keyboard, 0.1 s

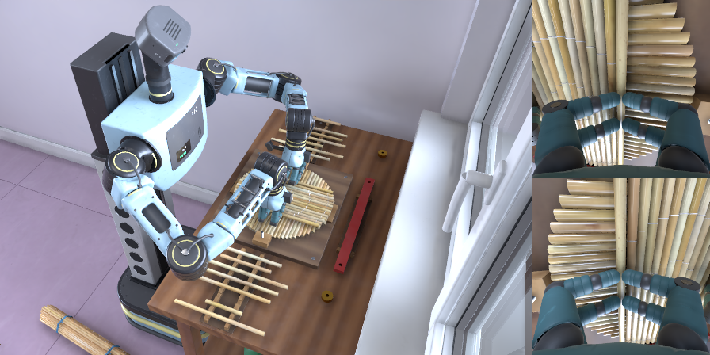R 31 1038 905, 7 98 16, 37 -17 91, 1, tips 19 -8 109, 19 9 108, -19 9 108, -19 -8 108. L 82 1038 1032, -7 98 -17, 37 18 91, 1, tips 19 8 109, 19 -9 109, -19 -9 109, -19 8 108. Base. Camera 1048, 0 70 71, 100 -1 0

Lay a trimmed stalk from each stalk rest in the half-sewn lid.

R> z6 thumb 0 -1 0 index 0 1 0 middle 0 1 0 ring 0 -1 0 L> z7 thumb 0 2 0 index 0 -2 0 middle 0 -1 0 ring 0 1 0
